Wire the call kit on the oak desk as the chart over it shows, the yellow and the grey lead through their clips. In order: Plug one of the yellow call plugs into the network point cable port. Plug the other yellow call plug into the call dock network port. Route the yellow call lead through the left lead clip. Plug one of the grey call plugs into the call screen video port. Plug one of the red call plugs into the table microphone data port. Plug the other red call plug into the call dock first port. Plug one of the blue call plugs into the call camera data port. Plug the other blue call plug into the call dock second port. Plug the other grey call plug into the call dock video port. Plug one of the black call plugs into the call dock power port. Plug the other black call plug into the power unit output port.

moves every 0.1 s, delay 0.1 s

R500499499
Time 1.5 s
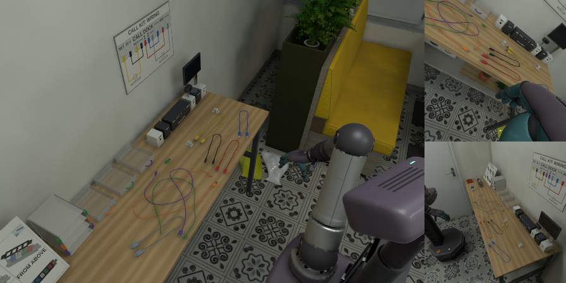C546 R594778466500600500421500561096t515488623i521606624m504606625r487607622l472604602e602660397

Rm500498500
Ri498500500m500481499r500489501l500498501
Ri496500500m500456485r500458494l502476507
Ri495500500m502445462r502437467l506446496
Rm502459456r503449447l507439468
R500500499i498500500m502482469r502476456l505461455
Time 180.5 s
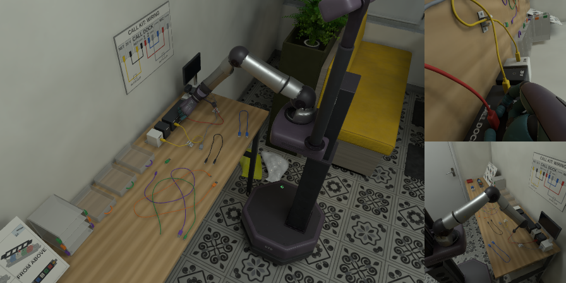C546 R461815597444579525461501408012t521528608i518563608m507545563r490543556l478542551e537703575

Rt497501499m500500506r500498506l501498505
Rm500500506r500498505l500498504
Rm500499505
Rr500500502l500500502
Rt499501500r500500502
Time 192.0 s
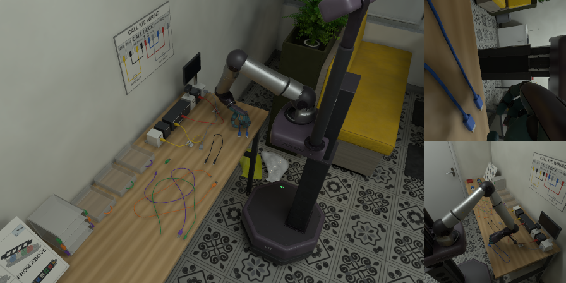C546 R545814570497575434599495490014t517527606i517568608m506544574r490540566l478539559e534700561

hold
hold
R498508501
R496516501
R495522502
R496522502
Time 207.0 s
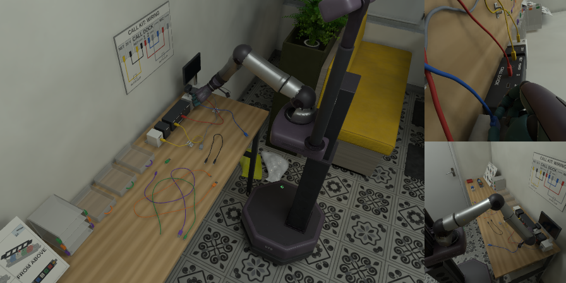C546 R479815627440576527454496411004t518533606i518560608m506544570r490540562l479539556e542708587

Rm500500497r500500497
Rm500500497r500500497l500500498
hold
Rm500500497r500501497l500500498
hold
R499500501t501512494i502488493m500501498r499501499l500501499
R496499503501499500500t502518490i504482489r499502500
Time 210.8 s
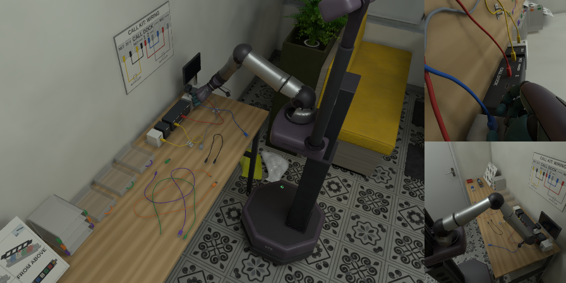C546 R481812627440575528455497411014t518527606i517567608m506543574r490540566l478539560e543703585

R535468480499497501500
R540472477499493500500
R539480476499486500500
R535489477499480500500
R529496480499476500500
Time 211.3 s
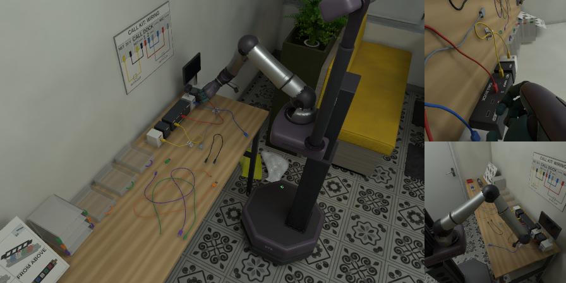C546 R494801619438575522462496407014t518526606i517567608m506543574r490540566l478539560e548692583

R526500482500475499500
R524501483500474499500
R523502483500474499500
R522502484500474500500
R522502484499474500500
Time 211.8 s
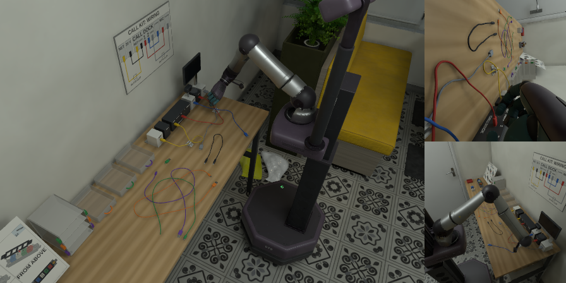C546 R503801611434575500495496400014t518526606i517567608m506543574r490540566l478539560e548694584

R521501484500474500500
R521501483500475500500
R521501482500475500500
R521501482500475499500
R521501483500474499500
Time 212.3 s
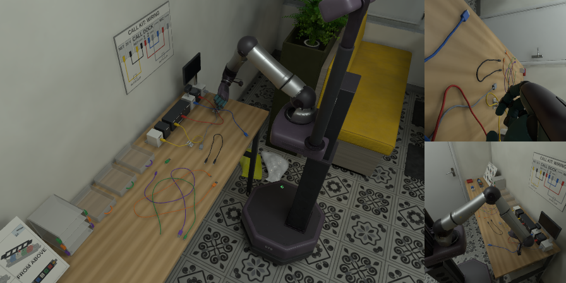C546 R511802603438575478530496405014t518526606i517567608m506543574r490540566l478539560e546696584

R521501483500474499500
R521501483500474500500
R522502483500475500500
R522502483500475500500
R522502483500475499500
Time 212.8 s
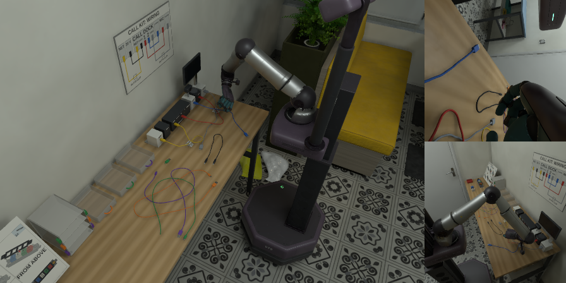C546 R520802596449575458560497420014t518526606i517567608m506543574r490540566l478539560e543697581

R522501483500474499500
R522501483500474499500
R522501483500474500500
R521501483500475500500
R521501483500475500500
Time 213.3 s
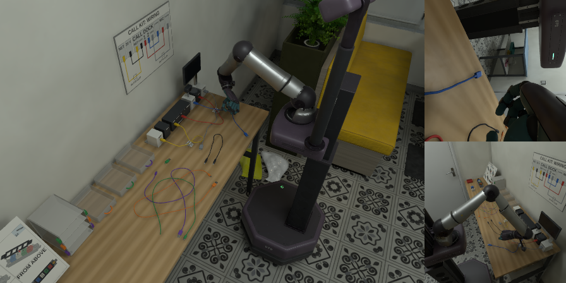C546 R529803589467576444584496446014t518526606i517567608m506543574r490540566l478539560e540697575

R521501483500474499500
R521502483500474499500
R521501483500474500500
R521502483500475500500e489499469
R521502483500475500500e487501462
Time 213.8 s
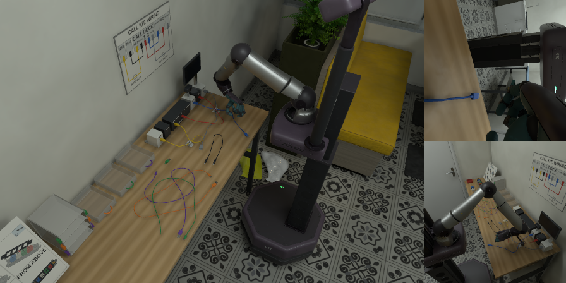C546 R538804582488575436597496478014t518526606i517567608m506543574r490540566l478539560e538696566

R521504483500474499500e484506454
R521506483500474500500e485508452
R521509482500474500500e486511450
R521513482500475500500e487515449
R520517483501475500500e489518448
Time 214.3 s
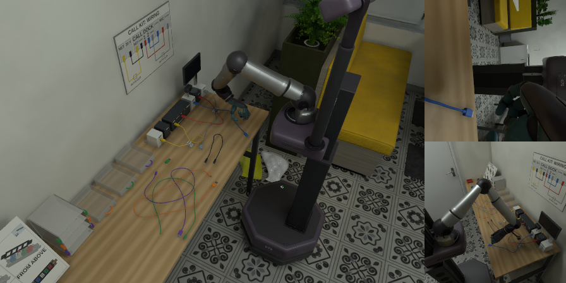C546 R547806575511575435599496512014t518526606i517567608m506543574r490540566l478539560e532699548

R520520484501475500500e490522448
R517520486501478499500e492523451
R514517489500482499500e494523457
R509512494500488500500e496518470
R506506497500494500500
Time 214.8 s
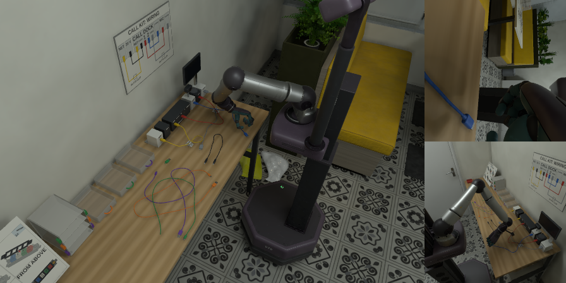C546 R554814569530576442591496541014t518526606i517567608m506543574r490540566l478539560e529707530

hold
hold
hold
R499507501500499500500e498510494
R498514501e495522490
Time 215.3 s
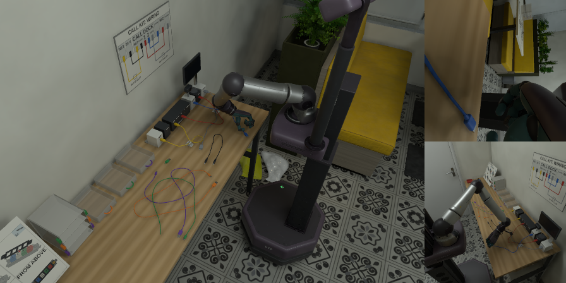C546 R555815569532576443590495544014t518526606i517567608m506543574r490540566l478539560e529708528

R497519502500498500500e494528488
R498519502e494529490
R499517501e496524492
R500515501e497521493
R501514500e498516495
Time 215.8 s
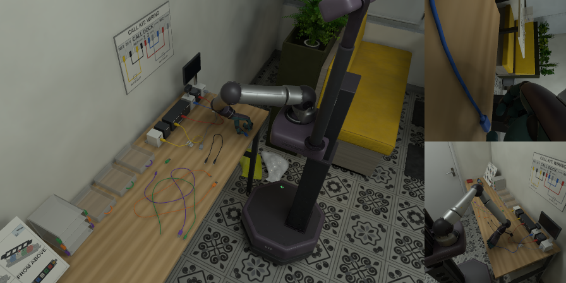C546 R554822569533576443589495546014t518526606i517567608m506543574r490540566l478539560e527719524

R501513500
R501509500
hold
hold
Rt501499501
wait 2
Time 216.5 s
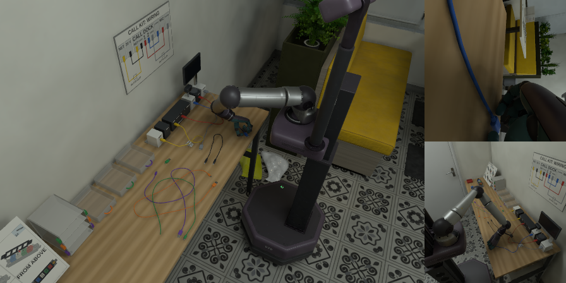C546 R553825570533576444589496546014t516527606i517567608m506543574r490540566l478539560e526722524

Rt501504501i500495500
hold
Ri501495500
Rt502503500i501495500
Ri501495500
R501502500t501498500i500495500
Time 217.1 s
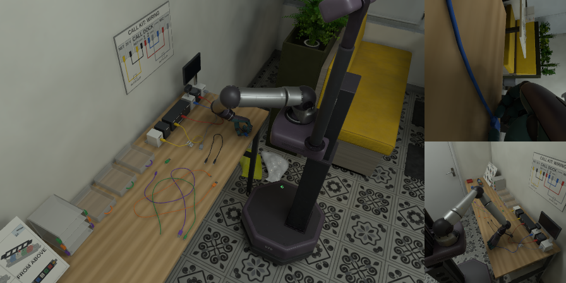C546 R554825570533576444589495546006t517531606i518562608m506543574r490540566l478539560e526722524

Rt501496500i501495500
Ri500497500
Rt501502500i501498499l501500499
Rt501506499i501496498m500500497r500500497l501501498
Rt501508498i501494497l501501497
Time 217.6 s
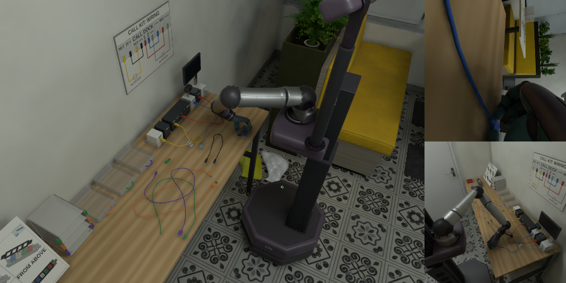C546 R554825570533576444589495546006t517531606i519559607m506543573r490540565l479539559e526722524

Rm500500497r500500497
Rt501506498i501493497m500500497r500500497l501500498
Rm500500497r500500497l500500498
Rm500500497r500500497l500500498
hold
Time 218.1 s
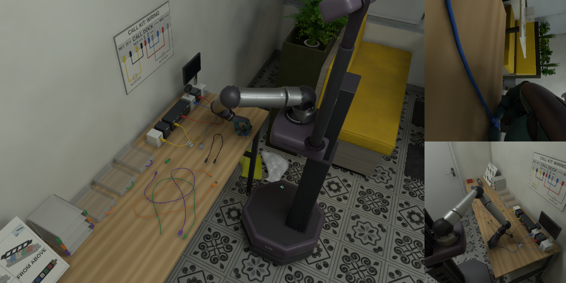C546 R553825570533576444589495546004t517533606i518560608m507543568r490540560l479540555e526722524

Rm500500497r500501497l500501498
hold
hold
R498492501500501500500t502508496i502489495m500501498r499501498l500501498
R495481502500503500500t502509496i502488494m500501498
R489466504500506500500t502510495i503487493
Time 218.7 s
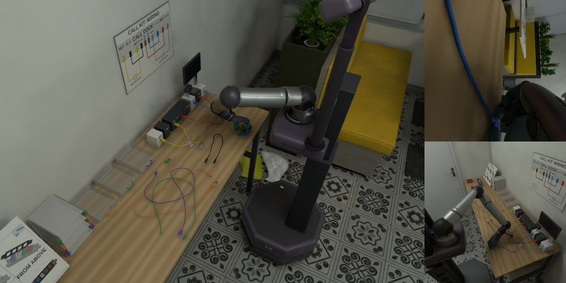C546 R553824570533576444589495545004t518533606i518560608m507544564r490541557l478541552e526721524

R485456507500510500500t500507497i502490495m500501498r500501499
R480457509499515500500t499504498i501493497l500500499
R477464510499520500500t499505498r500501499
R476475511499523500500t500506497i501491495
R476485510499525500500t501507496i502490494r500501500
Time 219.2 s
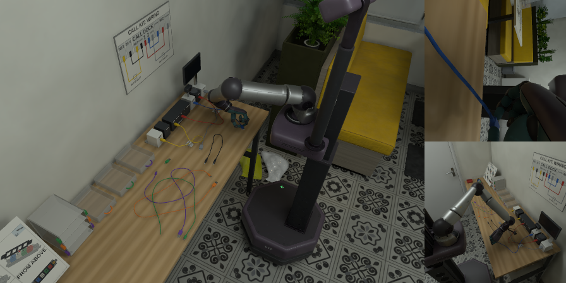C546 R545810572522576439596495529005t517533606i518559609m507545562r490543556l478542551e527712531

R477492510500525501500t501508496i502489494
R478496509500525501500t501510495i502488493
R478497509500525501500t501508496i502489494e498506529
R479498509499526500500t500505498i501492496
R478498509499526500500t500504498i501493496
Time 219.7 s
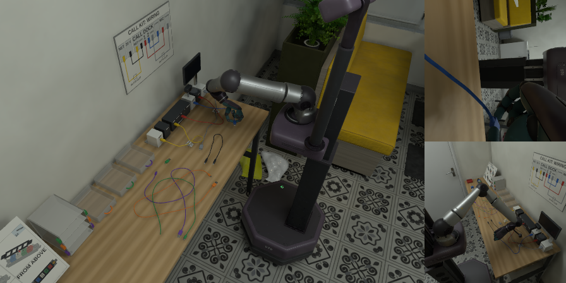C546 R535807575501576435600496496005t518533606i519559609m507545562r490543556l478542551e527713542

R479499509499526500500t500505497i501492495e503498532
R479498508500525501500i502493496e506491534
R479498508500525501500t500504498i501493496e509485536
R478498508500525501500e511484535
R478498508500526501500e510487531
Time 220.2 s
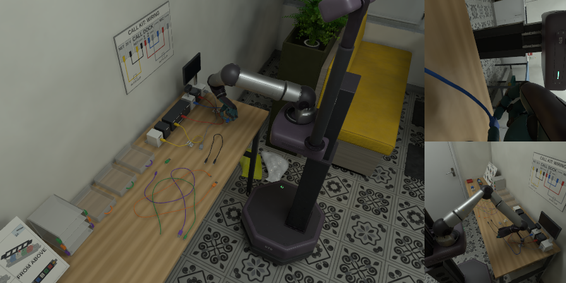C546 R525806579479576438593495462005t518533607i518559609m507545562r490543556l478542551e529710555

R477498508500526501500
R477498508500526501500
R478498509500525500500
R478498508499525500500
R478498509499525500500
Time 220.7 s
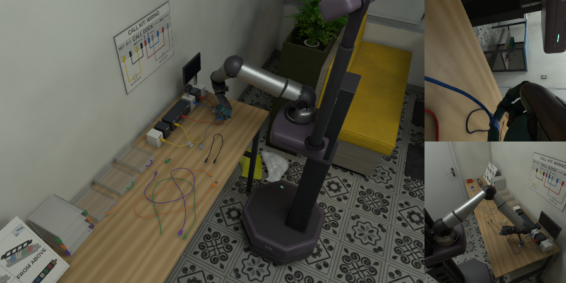C546 R515806582459576450574496433005t518532607i518559609m507545562r490543556l478542551e531707563

R478498508500526501500
R478498509500526501500
R479498508500526501500t499504498
R479498508500525501500t500505497i502492495
R479498508500525500500t499504498i501493496
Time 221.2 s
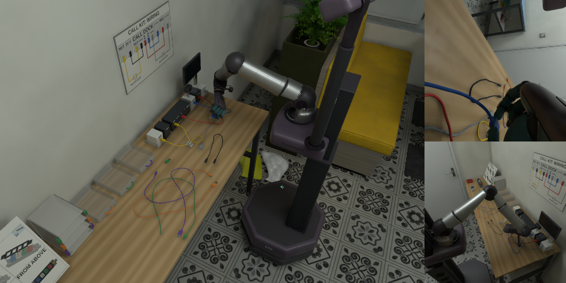C546 R505806586444575466547496412005t517533607i518559609m507545562r490543556l478542551e533704566

R479498508500525500500
R478498508500526500500
R478498508500526501500
R478498508500526501500i502492496
R478498508500525501500
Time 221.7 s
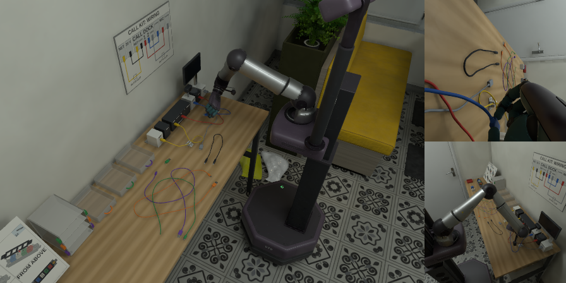C546 R496805590436575487514496401005t517533607i518559609m507545562r490543556l478542551e535701565

R477499508500525500500t500506497i502491495e500494491
R475502509500525500500t500505497i501492495
R472505510500525500500t500506497i501491495
R469510513500525501500t501507496i502490494
R467515515500525501500t501508496i502489494
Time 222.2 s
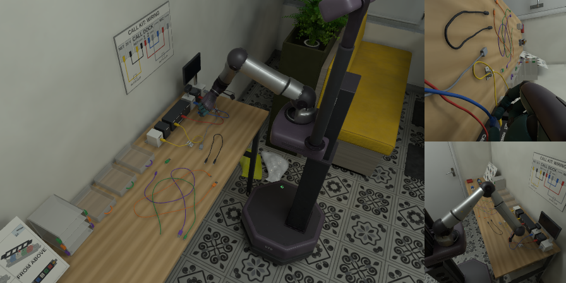C546 R485806594435575510480495402005t517533607i518559609m507545562r490543556l478542551e534699562

R468518516500523500500t501510495i502488493
R471519515500519500500t501511495i502487492
R476516513501513500500
R482513510
R488508507t501511494
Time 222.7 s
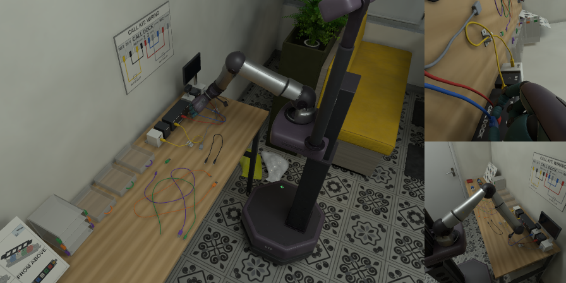C546 R474813601440576526455495411004t517533607i524558609m507545562r490543556l478542551e532704562

Rt501507496i496492495
Rt501506497i495494497
hold
hold
hold
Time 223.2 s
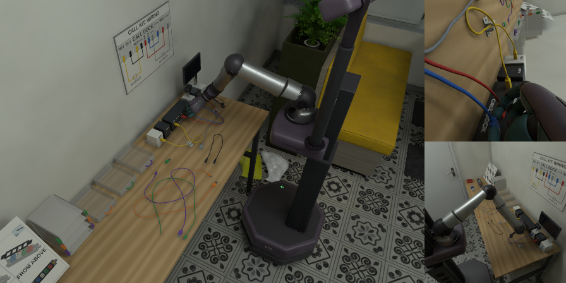C546 R471815602440575527454496411005t517533607i518559609m507545562r490543556l478542551e532706563

hold
R501499501496501502500
R501499501492501503500
R501500503487501504500
R500500503485501505500
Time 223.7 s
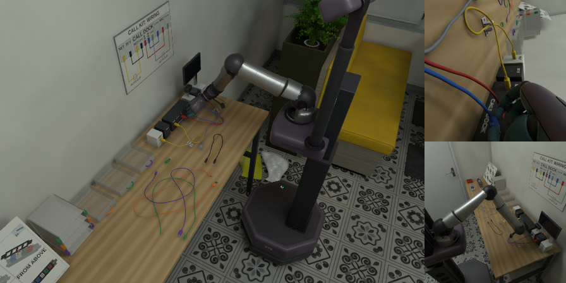C546 R471814602439575525453491412005t517533607i518559609m507545562r490543556l478542551e532707566

R500500503486501505500
R500499502488501504500
R501499501
hold
hold
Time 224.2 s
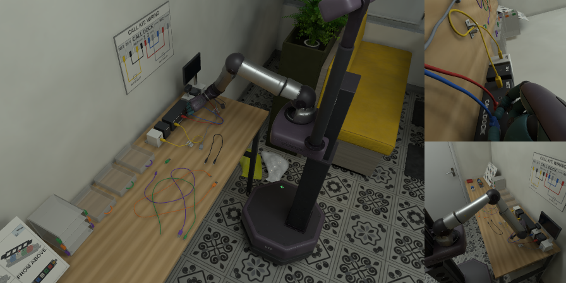C546 R471815603436575513453475415005t517533607i518559609m507545562r490543556l478542551e533711572

hold
R498500501500499500500t501507496i502491495m500500501
R496500502500497500500t501509495i502489494
R494500503t501510495
R494499503
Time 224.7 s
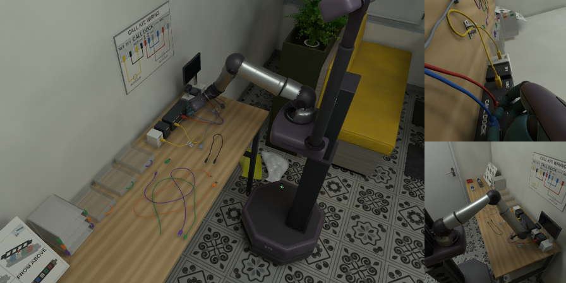C546 R470815603435576512454474415005t517533607i519559609m507545563r490543556l478542551e533712573

hold
R497499502t500512494i502487492
Rt500514493i503485491
Rt500516491i503484490
Rt501518490i504482489
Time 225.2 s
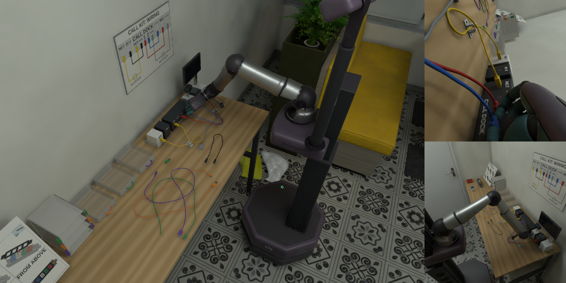C546 R469815603435576511455474414005t519533606i518559609m507545563r490543556l478542551e533712573

Rt501520489i504480487
Rt501520489
hold
Rt501520488
hold
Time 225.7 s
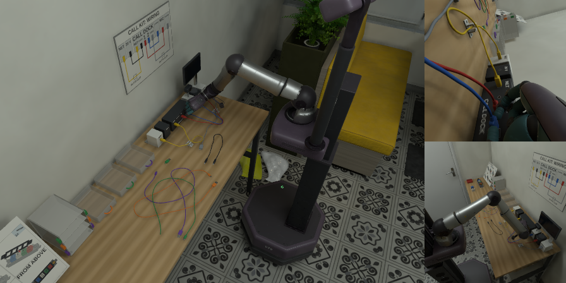C546 R469815603435576511455474414004t519533606i519559608m507545563r490543556l478542551e533712573

hold
hold
hold
hold
hold
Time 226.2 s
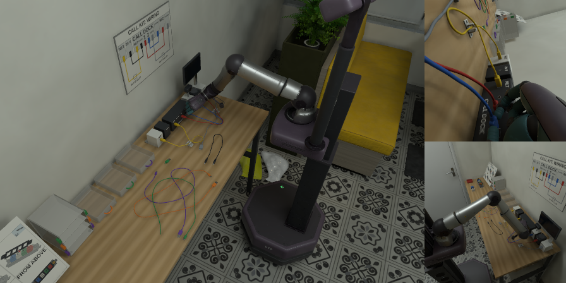C546 R469815603435576511455474414004t519533606i519559608m507545563r490543556l478542551e533712573

hold
hold
hold
hold
hold
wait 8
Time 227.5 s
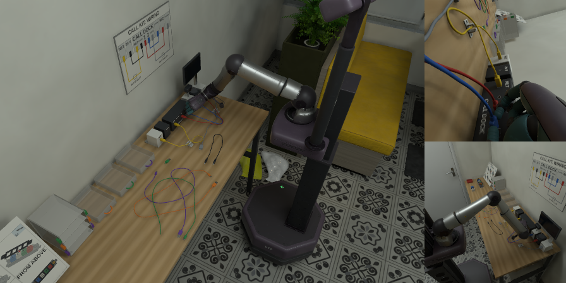C546 R469815603435576511456474414004t519533606i519559608m507545563r490543556l478542551e533712573

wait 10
R500500500
R502500499
R504500498
R505499498
R505499498t500518489i504481487m500500499
Rt500514493i503485491r500500499l500501500
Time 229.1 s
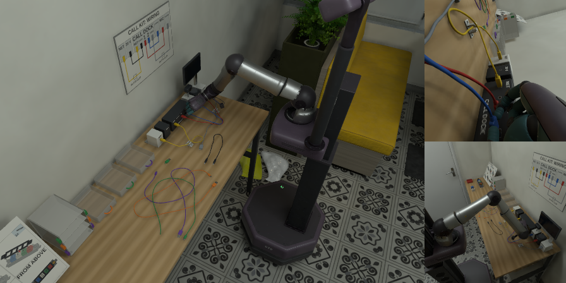C546 R470815603435575511455474414004t518533606i519559609m507545563r490543556l478542551e533712573

Rt499509495i502489493
hold
hold
hold
hold
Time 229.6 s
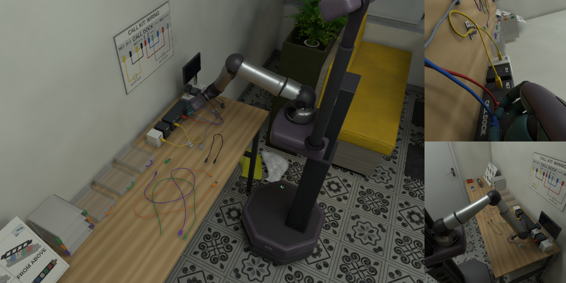C546 R470815603435575511455474414004t516533606i518559609m507545562r490543555l478542550e533712573

R501499500502495500500
R501499500503491500500
R501499501504490499500
R499499502504492499500
R498499502502495500500
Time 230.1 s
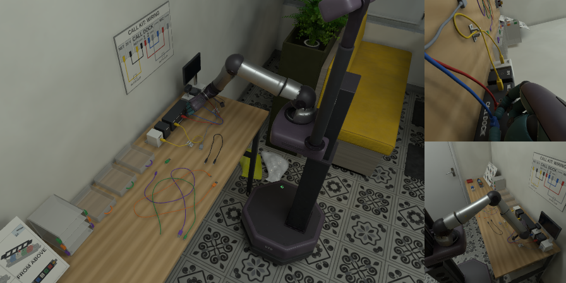C546 R470815603435576508462477410004t516533606i518559609m507545562r490543555l478542550e533713573

R496499502501497500500
R497499502
hold
Rt501510495i502487493l501499500
Rt502512494i503485491r500500501
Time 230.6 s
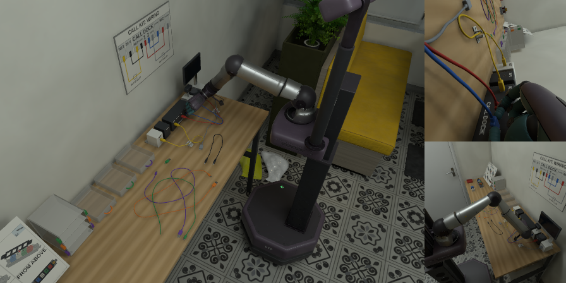C546 R469815603435576507465479409004t516533606i518560609m507545562r490543555l478542550e533714573

Rt502514493i504484490
Rt502516492i504482489
R498499502t502519489i504480486
R494499505502498500500t503520489i505479486
R489499507503497500500
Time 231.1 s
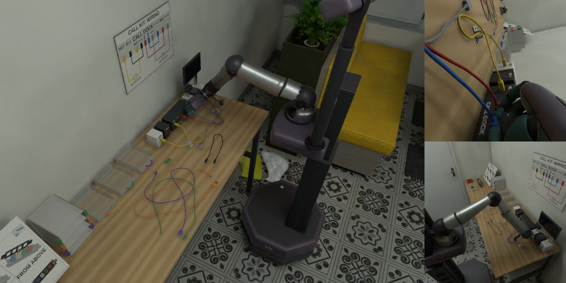C546 R469815603435576507466479409004t517533606i519559609m507545562r490543556l478541551e533714573

R489499507503497500500
hold
hold
hold
R496500504
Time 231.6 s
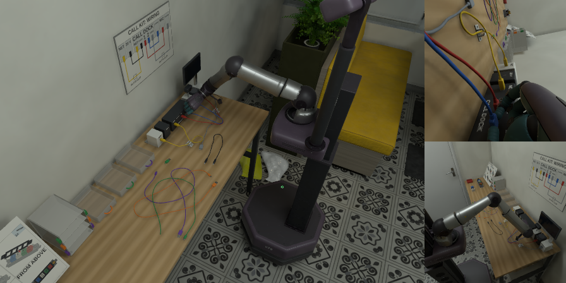C546 R467814604435576507469481407005t518533606i518560609m507545562r490543556l478541551e532715573

hold
hold
hold
hold
hold
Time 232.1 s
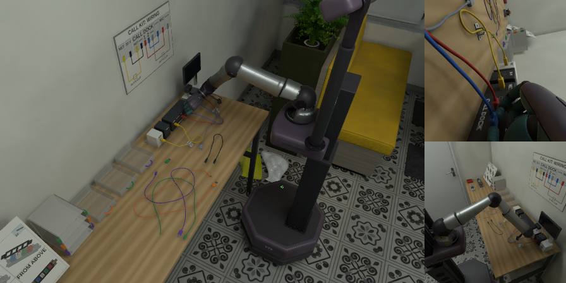C546 R467815605435576507469481407004t518533606i518559609m507545562r490543556l478541551e532715574

hold
hold
hold
hold
hold
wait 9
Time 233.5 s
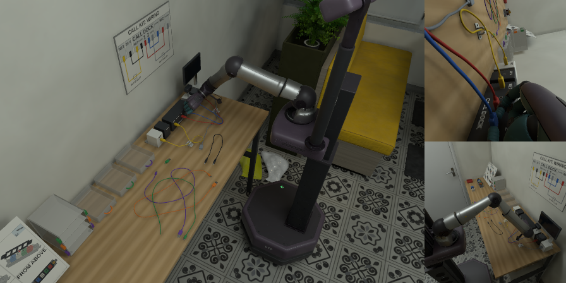C546 R467815605435576507469481407004t518533606i518559608m507545562r490543556l478541551e533716574

hold
hold
R497500502501500500500
R496500503502499500500
R495500504502498500500
R494501504
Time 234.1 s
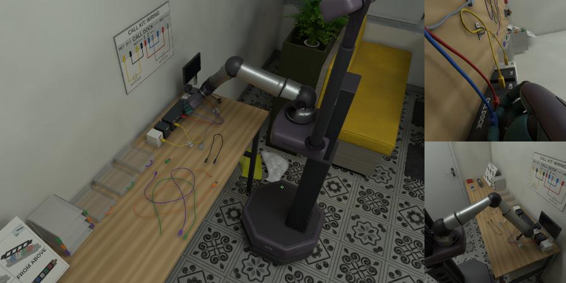C546 R467814605435576507470482406004t519533606i518559608m507545562r490543556l478541551e532716574

R494500504500500501500
R493500504499502501500
hold
hold
R494501504
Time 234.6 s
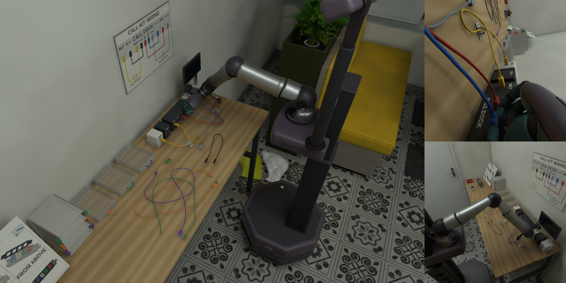C546 R466814605435575507469482407005t519533606i518559608m507545562r490543556l478541551e533716574

hold
R496502503500500500500
R497501502
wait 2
R500500501
R501499501
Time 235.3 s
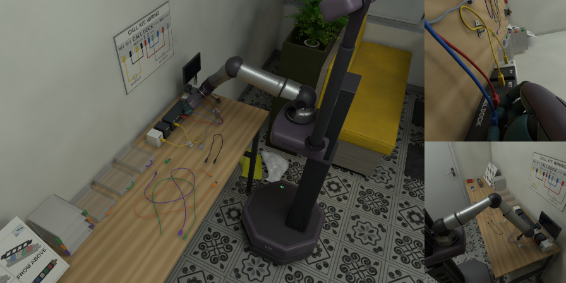C546 R466815606435576507469482407004t518533606i518559609m507545562r490543556l478541551e532716574

R502499501
hold
hold
hold
Rt501510495i502488494
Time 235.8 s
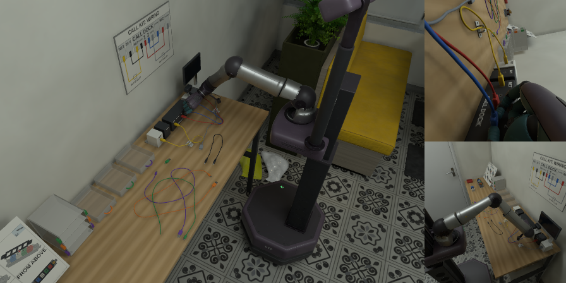C546 R466814606435575507469482407004t518534606i518559609m507545562r490543556l478541551e532716574

Rt500499500i500499500
Rt500497501i500502500
Rt500495501i500504500
Ri500504500
Rt500497501
